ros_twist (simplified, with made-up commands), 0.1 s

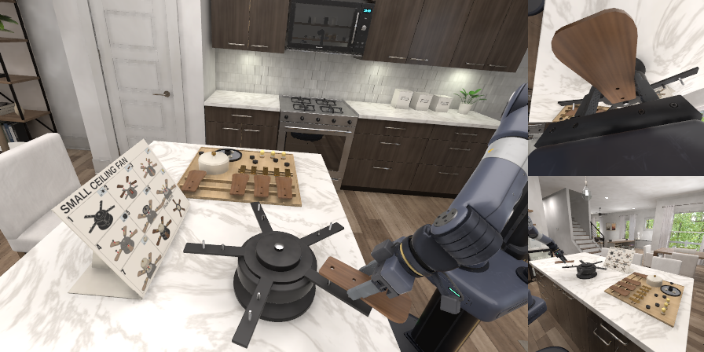R 568 78 173, 27 -43 -86, 85 53 0, 63. Base. Camera 926 344 614, -35 -81 -47, -93 37 7

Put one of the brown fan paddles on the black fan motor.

twist: {linear: {x: 0.061, y: -0.102, z: -0.008}, angular: {x: 0.00, y: 0.00, z: 0.00}}
gripper: {position: 0.051}
cmd_vel: {linear: {x: 0.000, y: 0.000}, angular: {z: 0.00}}
